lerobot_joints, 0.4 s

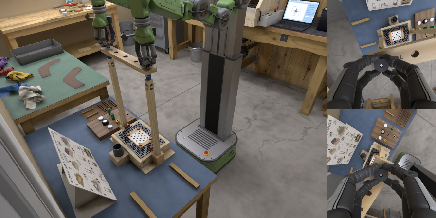R joints -8 67 35 13 66 -155 -135, 683 -118 1265, 0 0 -100, -88 -47 0, 4, tips 19 -11 146, 18 9 145, -18 12 146, -18 -13 145. L joints 1 64 40 11 66 -155 140, 681 208 1266, 0 0 -100, -27 -96 0, 6, tips 19 10 145, 18 -12 145, -18 -9 145, -18 10 145. Torso joints 828. Base. Camera 1172 916 1663, -50 -63 -60, -75 65 -6
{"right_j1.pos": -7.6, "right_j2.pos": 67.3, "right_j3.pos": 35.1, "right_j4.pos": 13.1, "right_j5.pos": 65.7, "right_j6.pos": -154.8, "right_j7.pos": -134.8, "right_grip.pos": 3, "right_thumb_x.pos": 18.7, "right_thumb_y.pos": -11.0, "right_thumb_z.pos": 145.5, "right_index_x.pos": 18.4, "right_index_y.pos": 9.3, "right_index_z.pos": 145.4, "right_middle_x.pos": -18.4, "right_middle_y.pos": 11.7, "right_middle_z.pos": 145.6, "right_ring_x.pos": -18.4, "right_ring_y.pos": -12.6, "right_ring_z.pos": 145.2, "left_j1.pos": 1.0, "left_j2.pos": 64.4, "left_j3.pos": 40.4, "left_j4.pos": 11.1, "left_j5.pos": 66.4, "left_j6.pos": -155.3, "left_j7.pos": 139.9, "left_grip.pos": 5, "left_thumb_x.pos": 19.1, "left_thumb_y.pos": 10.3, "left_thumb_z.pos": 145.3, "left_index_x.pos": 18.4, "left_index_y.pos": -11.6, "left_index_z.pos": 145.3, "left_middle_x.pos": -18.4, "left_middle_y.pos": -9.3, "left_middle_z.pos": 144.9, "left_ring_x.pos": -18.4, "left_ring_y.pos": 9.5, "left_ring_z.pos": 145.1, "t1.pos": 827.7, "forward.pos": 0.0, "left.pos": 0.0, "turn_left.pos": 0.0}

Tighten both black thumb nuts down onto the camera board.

{"right_j1.pos": -7.6, "right_j2.pos": 67.9, "right_j3.pos": 36.3, "right_j4.pos": 10.0, "right_j5.pos": 63.1, "right_j6.pos": -151.7, "right_j7.pos": -85.2, "right_grip.pos": 1, "right_thumb_x.pos": 18.0, "right_thumb_y.pos": -10.4, "right_thumb_z.pos": 145.3, "right_index_x.pos": 18.4, "right_index_y.pos": 8.0, "right_index_z.pos": 144.2, "right_middle_x.pos": -18.4, "right_middle_y.pos": 10.1, "right_middle_z.pos": 144.4, "right_ring_x.pos": -18.4, "right_ring_y.pos": -11.2, "right_ring_z.pos": 145.2, "left_j1.pos": 1.0, "left_j2.pos": 65.0, "left_j3.pos": 37.3, "left_j4.pos": 15.1, "left_j5.pos": 71.0, "left_j6.pos": -160.4, "left_j7.pos": 92.3, "left_grip.pos": 0, "left_thumb_x.pos": 18.0, "left_thumb_y.pos": 10.0, "left_thumb_z.pos": 144.9, "left_index_x.pos": 18.4, "left_index_y.pos": -9.9, "left_index_z.pos": 144.9, "left_middle_x.pos": -18.4, "left_middle_y.pos": -8.1, "left_middle_z.pos": 144.5, "left_ring_x.pos": -18.4, "left_ring_y.pos": 8.4, "left_ring_z.pos": 144.7, "t1.pos": 826.1, "forward.pos": -0.1, "left.pos": 0.1, "turn_left.pos": 0.0}
